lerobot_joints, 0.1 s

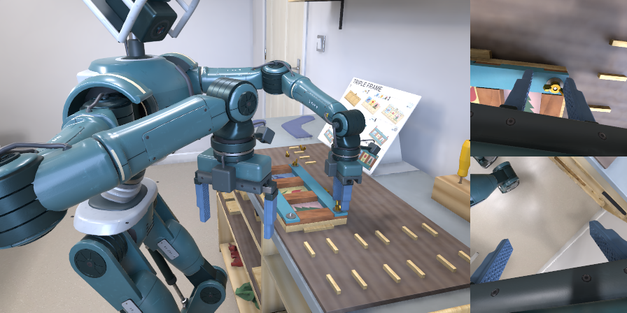R joints 91 86 -75 133 -79 101 -22, 300 -331 194, 0 0 -100, 94 -34 0, 110. L joints 94 4 -109 63 -78 75 70, 533 -4 66, 0 0 -100, 21 -98 0, 44. Torso joints 379. Base. Camera 368 -844 515, -12 92 -36, 99 12 -2
{"right_j1.pos": 91.2, "right_j2.pos": 86.3, "right_j3.pos": -75.5, "right_j4.pos": 133.3, "right_j5.pos": -78.8, "right_j6.pos": 101.2, "right_j7.pos": -21.7, "right_grip.pos": 100, "left_j1.pos": 93.5, "left_j2.pos": 4.0, "left_j3.pos": -108.6, "left_j4.pos": 63.5, "left_j5.pos": -78.2, "left_j6.pos": 75.3, "left_j7.pos": 69.7, "left_grip.pos": 40, "t1.pos": 378.6, "forward.pos": 0.0, "left.pos": 0.0, "turn_left.pos": 0.0}

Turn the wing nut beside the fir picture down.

{"right_j1.pos": 91.2, "right_j2.pos": 86.3, "right_j3.pos": -75.5, "right_j4.pos": 133.3, "right_j5.pos": -78.8, "right_j6.pos": 101.1, "right_j7.pos": -21.8, "right_grip.pos": 100, "left_j1.pos": 93.7, "left_j2.pos": 3.7, "left_j3.pos": -108.6, "left_j4.pos": 65.2, "left_j5.pos": -78.4, "left_j6.pos": 74.9, "left_j7.pos": 71.5, "left_grip.pos": 40, "t1.pos": 378.6, "forward.pos": -0.1, "left.pos": 0.0, "turn_left.pos": 0.0}
